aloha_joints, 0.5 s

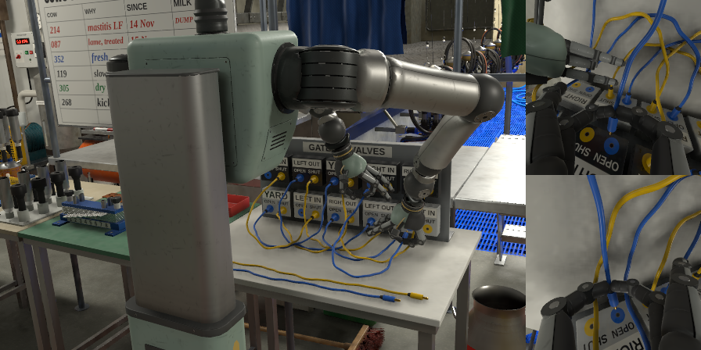R joints 79 42 -123 85 -21 -6 44, 613 -215 36, 36 30 -88, 0 95 32, 0, tips 0 -14 129, 23 88 140, 0 3 133, -23 88 140. L joints 90 3 -115 75 -44 -4 77, 618 -106 158, 27 -31 -91, -2 94 -33, 0, tips 0 12 130, 23 -74 146, 0 -6 132, -23 -74 147. Torso joints 833. Base. Camera -842 -633 668, 83 49 -27, 50 -87 -6
[1.570, 0.055, -2.002, 1.309, -0.765, -0.077, 1.350, 0.00, 0.000, 0.012, 0.130, 0.023, -0.074, 0.146, 0.000, -0.006, 0.132, -0.023, -0.074, 0.147, 1.373, 0.738, -2.139, 1.483, -0.363, -0.112, 0.764, 0.00, 0.000, -0.014, 0.129, 0.023, 0.088, 0.140, 0.000, 0.003, 0.133, -0.023, 0.088, 0.140, 0.833, 0.000, 0.000, 0.000]

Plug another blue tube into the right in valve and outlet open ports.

[1.566, 0.042, -2.005, 1.240, -0.760, -0.030, 1.304, 0.00, 0.000, -0.001, 0.121, 0.023, -0.078, 0.145, 0.000, 0.014, 0.117, -0.023, -0.078, 0.145, 1.367, 0.694, -2.121, 1.395, -0.388, -0.048, 0.771, 0.00, 0.000, 0.011, 0.109, 0.023, 0.088, 0.140, 0.000, -0.032, 0.094, -0.023, 0.088, 0.141, 0.832, 0.000, 0.000, 0.001]
